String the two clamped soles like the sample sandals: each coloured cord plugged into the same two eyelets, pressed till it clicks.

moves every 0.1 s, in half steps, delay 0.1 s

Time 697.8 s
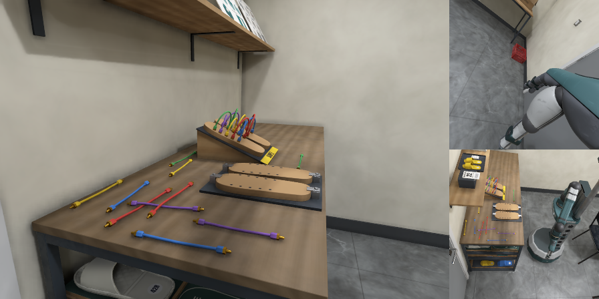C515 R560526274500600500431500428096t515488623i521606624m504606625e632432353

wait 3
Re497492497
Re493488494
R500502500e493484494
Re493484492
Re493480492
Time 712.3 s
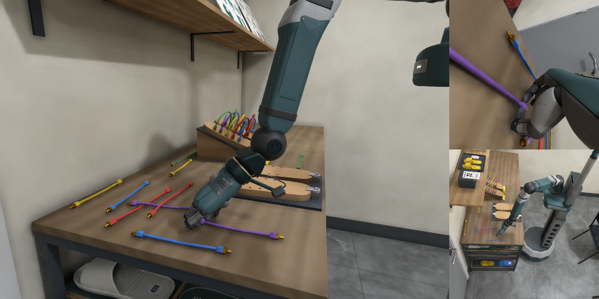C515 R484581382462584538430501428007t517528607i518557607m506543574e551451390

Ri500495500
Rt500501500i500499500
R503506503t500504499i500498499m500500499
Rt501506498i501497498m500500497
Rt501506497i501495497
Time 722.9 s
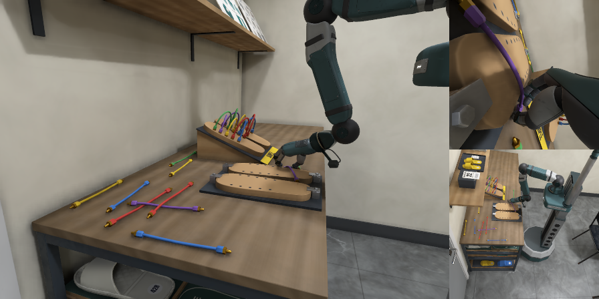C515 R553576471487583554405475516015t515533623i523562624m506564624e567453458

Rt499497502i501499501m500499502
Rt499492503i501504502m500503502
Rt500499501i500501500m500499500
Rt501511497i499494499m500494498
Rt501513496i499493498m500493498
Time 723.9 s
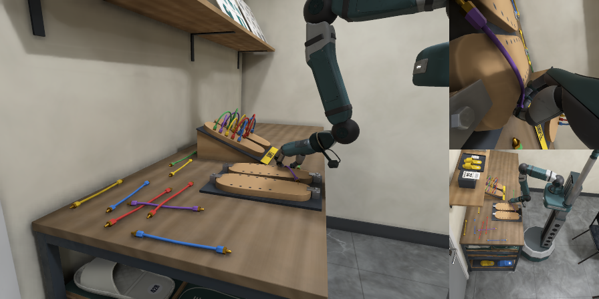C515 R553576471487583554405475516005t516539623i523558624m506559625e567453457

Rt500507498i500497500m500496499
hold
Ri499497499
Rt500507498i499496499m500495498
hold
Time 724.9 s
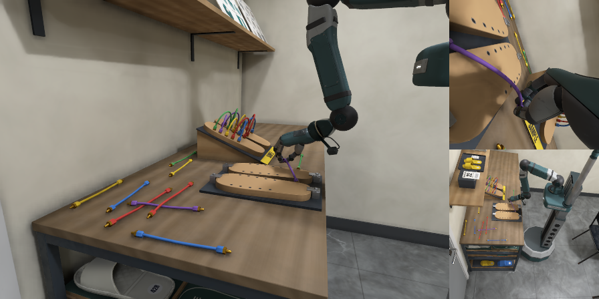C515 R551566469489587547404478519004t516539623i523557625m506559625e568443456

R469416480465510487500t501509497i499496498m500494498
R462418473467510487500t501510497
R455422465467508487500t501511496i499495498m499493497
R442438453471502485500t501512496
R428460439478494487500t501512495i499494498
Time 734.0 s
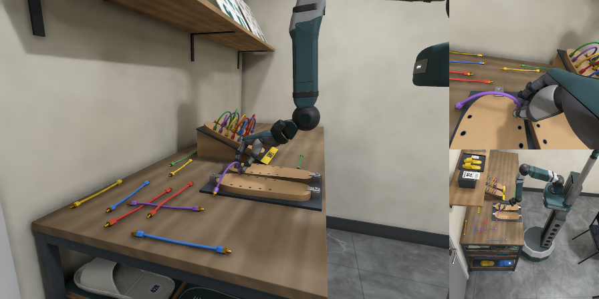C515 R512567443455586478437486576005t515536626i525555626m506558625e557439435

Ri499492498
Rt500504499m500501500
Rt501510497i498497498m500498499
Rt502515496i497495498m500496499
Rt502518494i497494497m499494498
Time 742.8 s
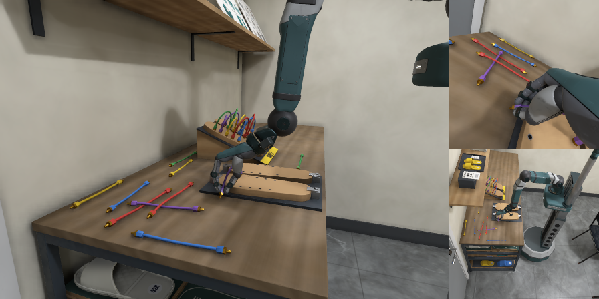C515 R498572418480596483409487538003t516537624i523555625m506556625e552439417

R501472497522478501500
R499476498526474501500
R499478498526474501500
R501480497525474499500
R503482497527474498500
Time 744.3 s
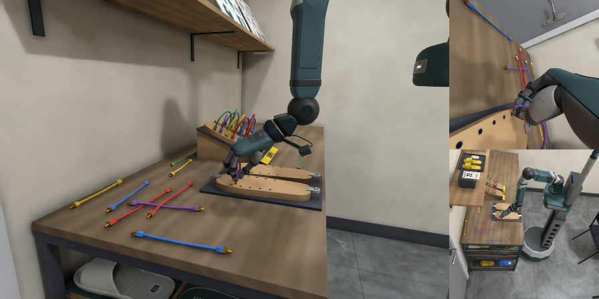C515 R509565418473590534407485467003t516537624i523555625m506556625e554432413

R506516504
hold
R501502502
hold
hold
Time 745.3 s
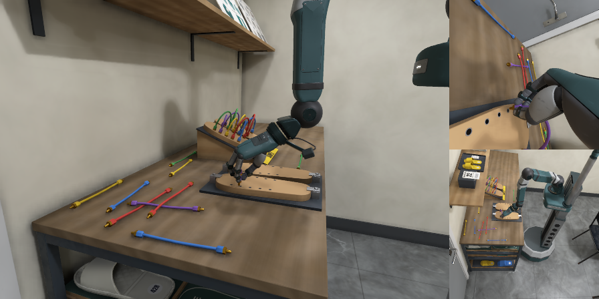C515 R510566420473590535407485467002t516537624i524554625m506556625e554433414

R503512501
hold
hold
hold
R498506501499502496500t502520492i497489496m500489495
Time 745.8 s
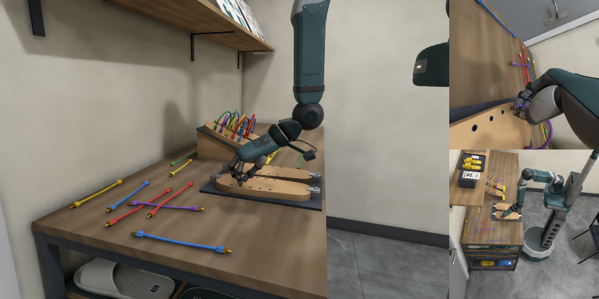C515 R511567420473590535407485467002t516537624i524554625m506556625e553435414

R498512501497502492500t502522490i497488495m500488494
R500514500
R501516497t502522491
R500518500
R499516503
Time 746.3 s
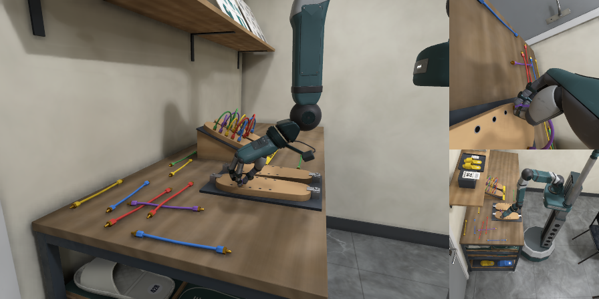C515 R511569420476591534406487468001t515538623i524553625m507556625e553436414

R501516504
R504516505
R503518503
R502516499
R500508500
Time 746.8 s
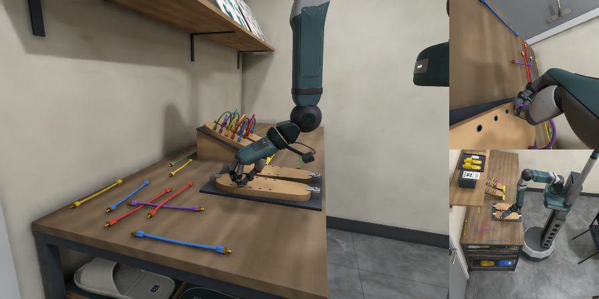C515 R511570420475591534406487468001t515538623i524553625m507556625e553436414

R500502500
R500502500
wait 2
Rt502520492i497491496m499489495
Rt501510496i499498498m499496497
Rt500498500i500506500m500504500
Rt500493501i501509500m500506500
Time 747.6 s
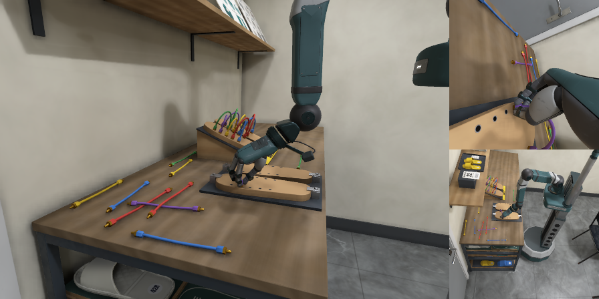C515 R511569420476591534406487468002t515538624i524554625m506556625e553435414

Rt500492501i500509501m500507500
Ri500508501
Rt500497500i500502500m500502500
hold
R502490499i500498500m500499500
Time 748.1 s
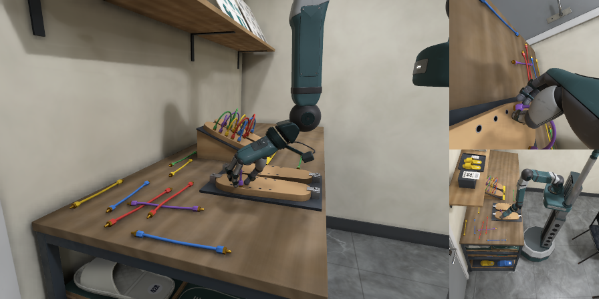C515 R511570420476591534406488468018t515531624i524564625m506564625e553436414

R504470494500498500500
R505454492497500499500
R504446492493506498500t500501500
R500448494487512499500
R496454495482516496500
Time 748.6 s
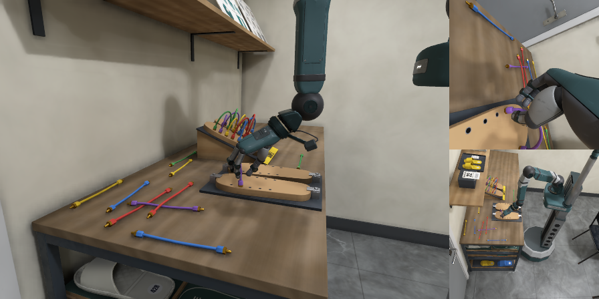C515 R512561418477592532406487469018t515530624i524563626m506563625e556427413

R494458496479520495500
R492460496479520495500
R495468498483516495500
hold
hold
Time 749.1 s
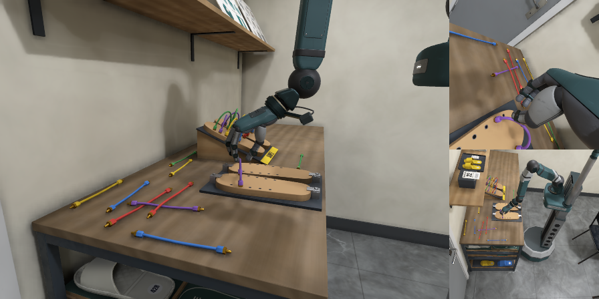C515 R511550417485597518402487488017t515531624i524563626m506563625e562415413

R500500500500500500500
R500500500
Rt500499501i500502501m500499500
Rt499490502i499513502m499493496
Rt499475502i496528502m499482477
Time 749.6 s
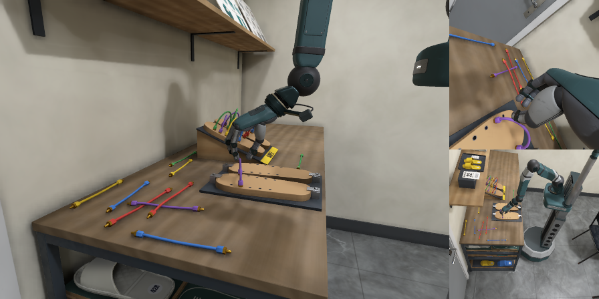C515 R511550416485597518402487488018t515530625i524564626m506562625e562415413

Rt500464499i494536498m500483462
Rt501466497i495530496m501491460
Ri495517496m501497475
hold
Rm500499494
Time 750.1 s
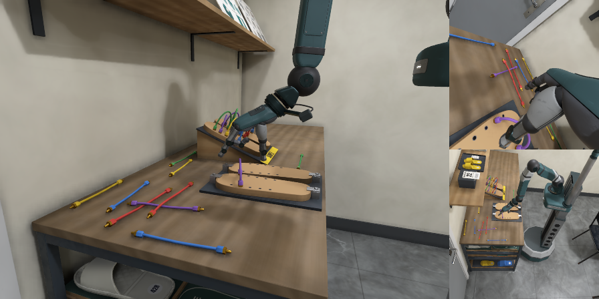C515 R511550416485597518402487488070t515489623i517605624m506544579e562415413

Ri499500500
R515502522502504499500t500511501i499489501
R539508560504510499500
R558514587506516500500t500513501i500487501
R566516597508518499500t500510496i500487490
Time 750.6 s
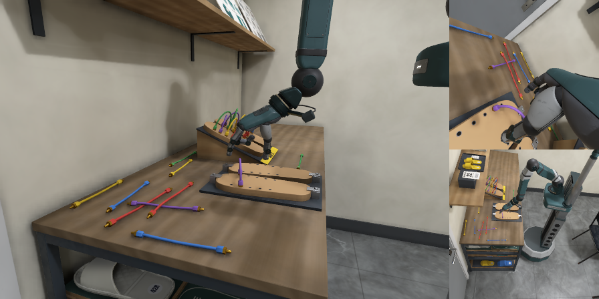C515 R518552427487597521401488494054t515499624i515594625m506543574e562416419

R566516597508518497500t500511490i500486486
R564514598507520495500t500513483i500489484
R565514600507520495500t500509486i501491490
R565514600509520497500t501511491i502490496
R565514600508522497500t501511497i501490499
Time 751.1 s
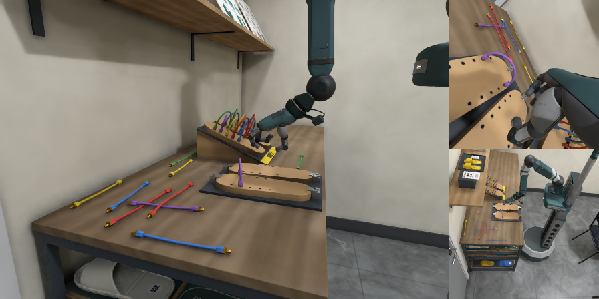C515 R535556452494595529401491511027t516516608i516574608m506543574e566419437

R565514600507522495500t501510499i501495500
R567514599506522493500t500502499i500497500
R567514599506522493500
R565514600506522493500t500499500
R565514600506522493500t500503500i500499500
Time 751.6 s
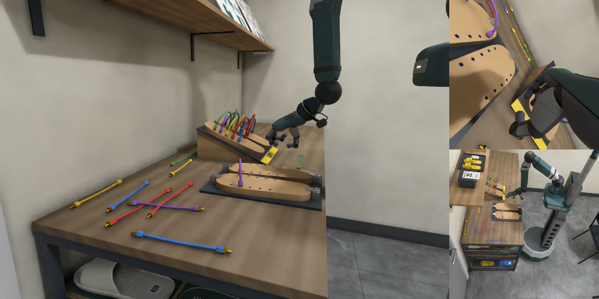C515 R552560478505594534405494531017t517523606i517568608m506543574e576422456

R567514599506520493500t501500500
R567514599506520493500t500502499i500496499m500500499
R567514599506520493500t500502500i500499500m500501500
R567514599506518493500t500504499i501497498m500500499
R567514599504518492500t500501500i500501500m500500501
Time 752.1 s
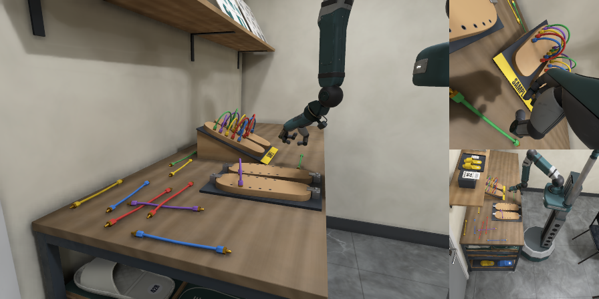C515 R568563501516592536411497546013t517526606i517566608m506543574e587425468

R567514599504516492500
R559524585504514494500
R545544564502510495500
R527546539501506497500i500501500
R513524517
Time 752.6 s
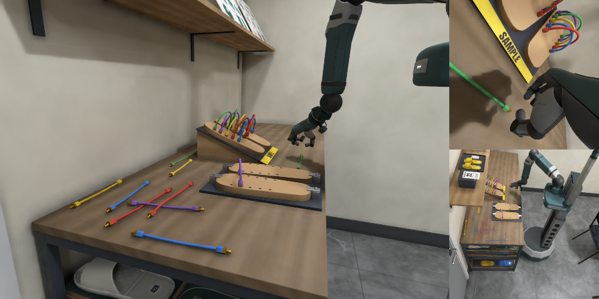C515 R582571522525590536417501556013t517527606i518566608m506543575e599433478

R503504503502500499500
hold
hold
R500526500
R498550501
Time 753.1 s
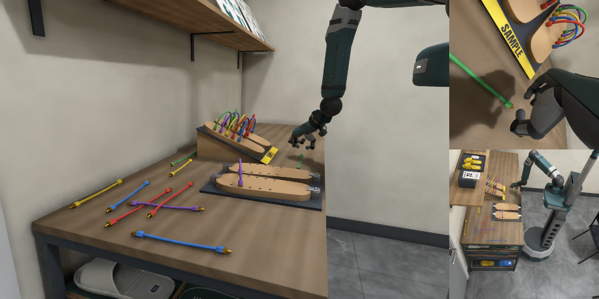C515 R583574523526589536418501557013t517527606i518567608m506543575e600438480

R498548501
R498532501
R499514498
R499504498
hold
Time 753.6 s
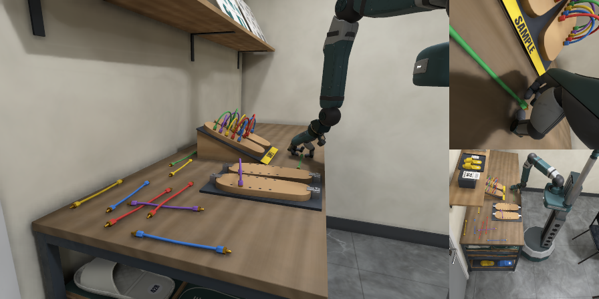C515 R583581523526589537418500557013t517527606i517567607m506543575e599445482

hold
Rt500505500i500496501
hold
hold
Rt501502500i501496500
Ri501496500
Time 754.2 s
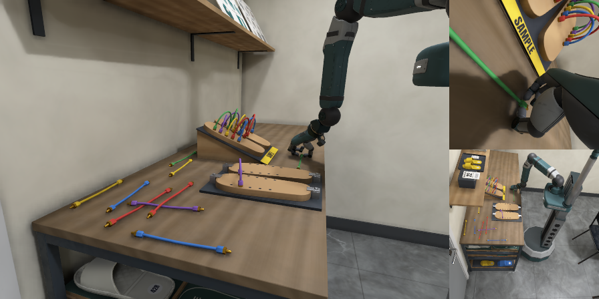C515 R583581523525589537418500557007t517531606i518564607m506543575e599445482

Rt500498501i500496501
Rt500496500i500496501
Ri500496501
Ri500496501
Ri500496500
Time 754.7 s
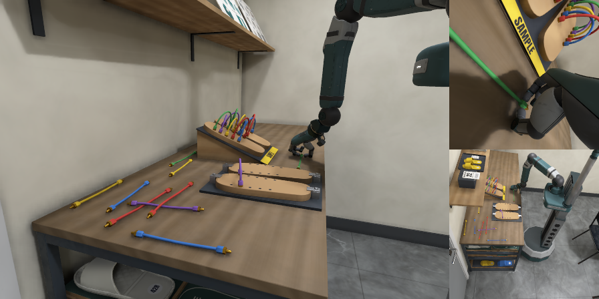C515 R583581523525589537418500557007t517528606i518559607m506543575e599445482

Ri501496500
Ri501496500
Ri500496501
Ri500496501
Rt500502500i499500500
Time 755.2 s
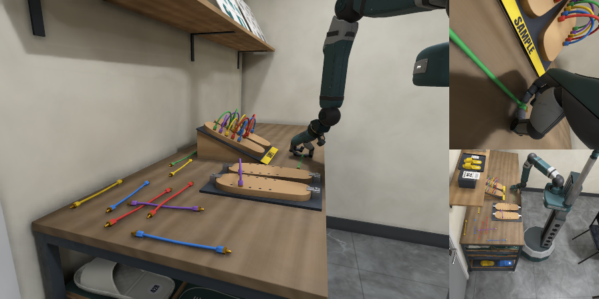C515 R583581523525589537418500557006t517528606i519555607m506543575e599445482

Rt500504499i500499499m500500498
Rt501506498i501497498m500500497
Ri501496498m500500497
R502504499t500504498i501495498m500500497
Ri501494498m500500497
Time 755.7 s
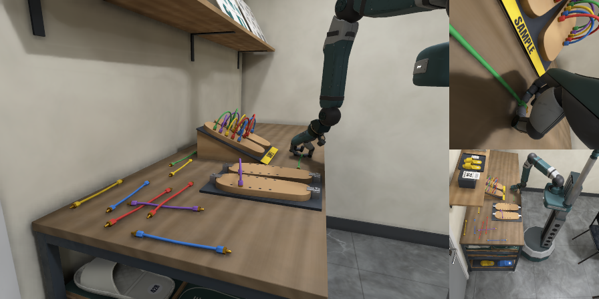C515 R583581523525589537418500557002t519532606i519555607m506543572e599445482

Rt499503499m500500497
Rm500500497
hold
R502496499m500500497
R502478499
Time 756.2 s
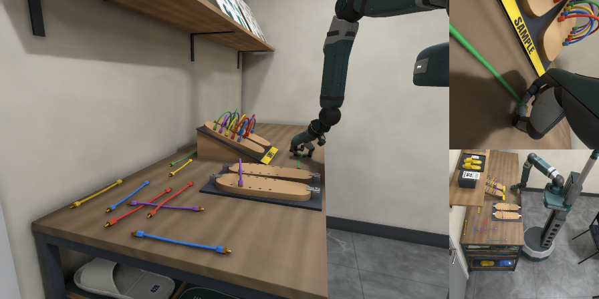C515 R583581523526590536418501557001t518533606i519556608m506543567e599444482

R499448498t499501499m500500497
R498418490500498500500t499499499i500496497m500501498
R496404484m500501499
R494400483i501496497m500501501
R491402476497502503500i501495497
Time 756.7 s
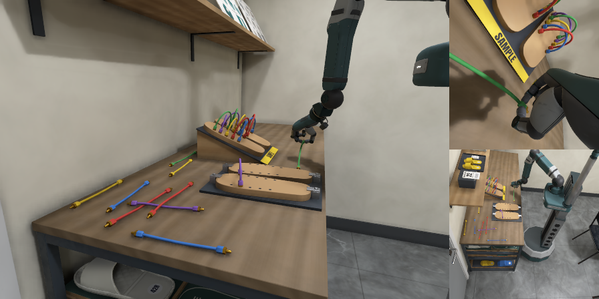C515 R582563520525590537417500556003t518531606i519555608m506544564e600429478

R489402464495506508500t500502499
R487406454492510514500m500500499
R482408447488512515500t500503499i501495498m500500498
R478414440487512516500t500503498i501494497
R478418434487510516500
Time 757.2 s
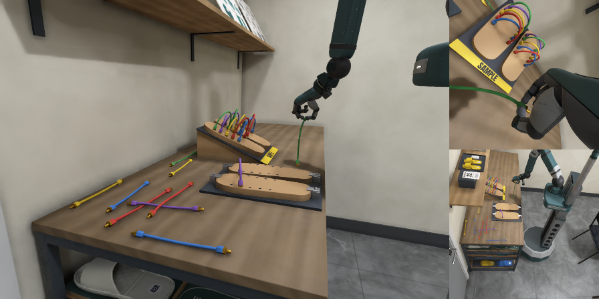C515 R577535507516595528422495562002t518532607i519554608m506545564e604400459

R472432425487504511500
R466450414486496507500
R459470406486488503500
R455484402487482499500
R454492398488478496500
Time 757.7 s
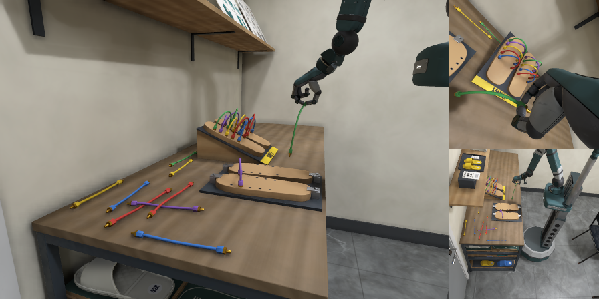C515 R568524484510598518419498558002t518532606i519554608m506545563e605387441

R453494396487476494500
R451496397489474493500
R450496395489472493500
R450494395489472493500
R450494395491472493500
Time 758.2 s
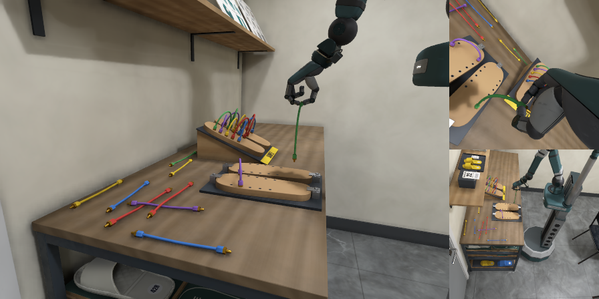C515 R558522460513599511409507540002t518532606i519554608m506545563e602384431

R451494397491472493500
R453496402491474493500
R459498413493476494500
R467500427495480493500
R473512457499484498500
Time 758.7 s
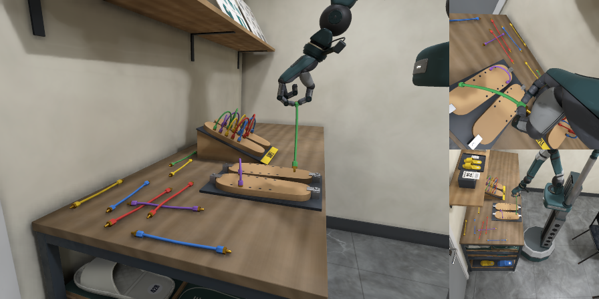C515 R548521437517598509403515517002t518532606i519554608m506545563e599383420

R483534494506490504500
R493552526509494507500t498501498
R501556549512496508500t498499499i501496497
R506556562515498507500i501496498m500500501
R511556571517500506500t499501499
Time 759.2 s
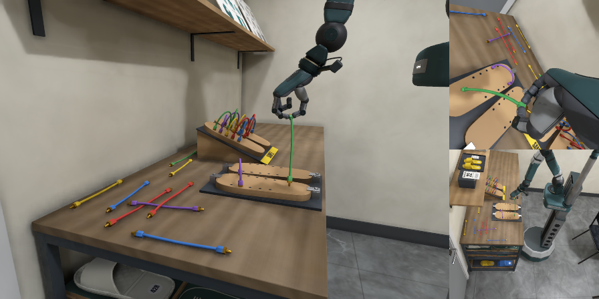C515 R545531441513598517401511511003t517531606i519554607m506545563e589389423

R511558577517500506500i501496498
R512560579518500504500t500503499
R513564576518498504500i501495497m500500499
R512568568518498504500t500504498
R511574560516500503500
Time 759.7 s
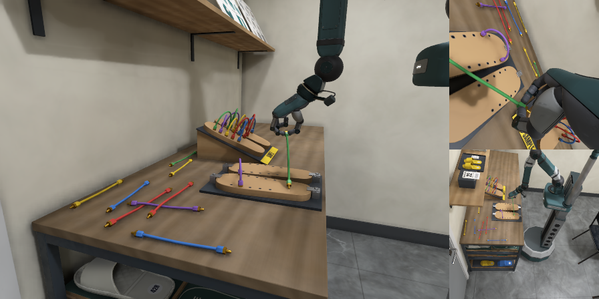C515 R548549462508594534401505512002t518532607i520554608m506545563e576409443

R511578552514500503500
R510580545514500503500
R509580541511502502500
R506572534509502501500
R505562524505502502500
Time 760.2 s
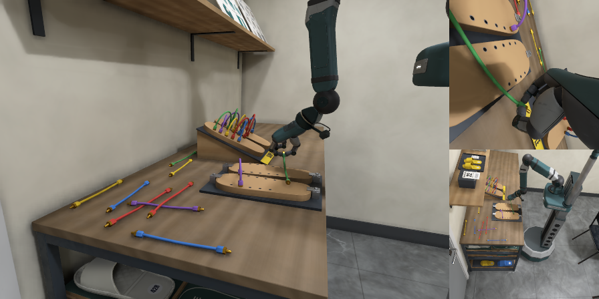C515 R550570474507590543401501513002t518533607i519555608m506545563e570433455

R503542514503502501500
R502520506t499500498i500496497
Rt499499499i500497498m500500501
Rm500500502
hold
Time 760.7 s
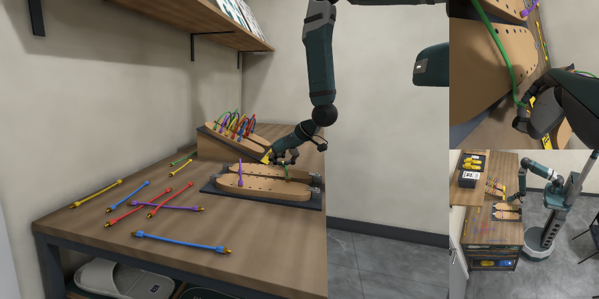C515 R550576476507589544401501514003t517531606i519555608m506545564e570439457

Rm500500502
hold
Ri500498499
Ri500499500m500500499
Rt500499500i500501500
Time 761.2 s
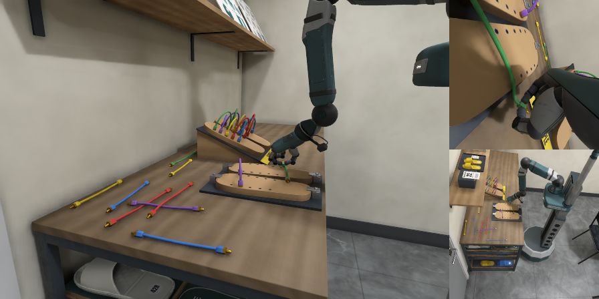C515 R550576476507589544401501514003t517531606i519555608m506544566e570439457

Rt500496501i500504500
Rt499494501i499507499m500500501
Rt500495500i499511500m500499505
Rt501500499m500500506
Ri499505500m500500506
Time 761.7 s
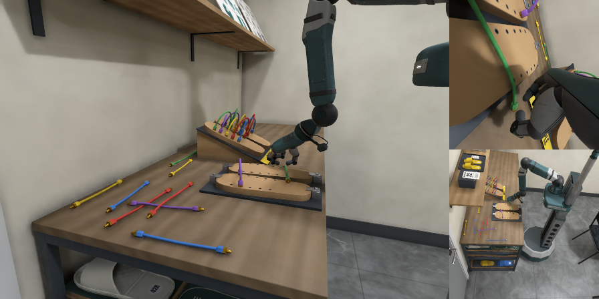C515 R550576476507589544401501514013t516525607i518564608m506544568e570439457

R500494500m500500505
R500474500
R500458500
R500470500
hold
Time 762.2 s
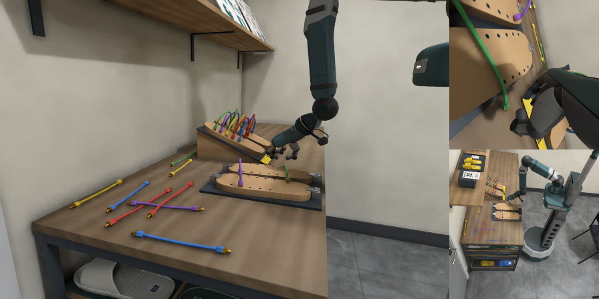C515 R550570476507589544401501514013t518527606i517567608m506544574e571433456

R500500500
hold
Ri500500501m500500501
Rt500497505i500505507m499500506
Rt500486515i500517516m499503524
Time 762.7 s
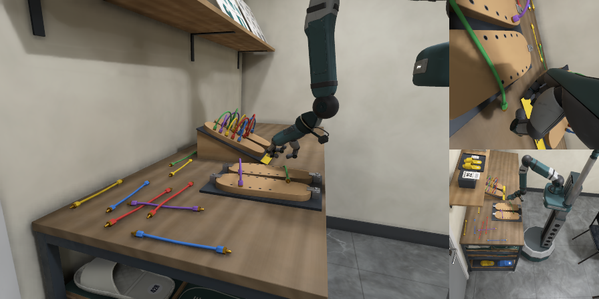C515 R551570476507589544401501514014t518527607i517568610m506543575e571432456

Rt501472518i502530516m499525543
Rt501468512i505529509m500557543
Rt499474503i506521501m501559527
Rt497486498i505510498m502536507
Ri503504499m501516499
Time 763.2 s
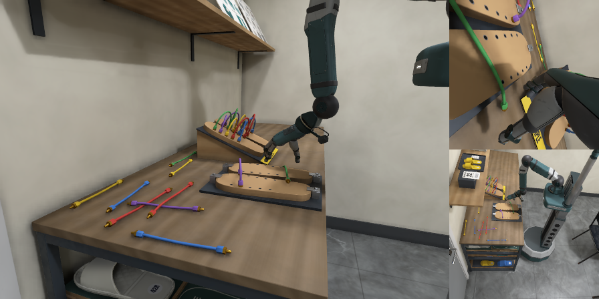C515 R550570476507589544401501514094t518491624i522604625m506598626e571433456

Rm500505499
hold
hold
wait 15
R502492493504502511500t500508502i500496501m500494500
R505482483508506521500t500518502i500488501m500487500
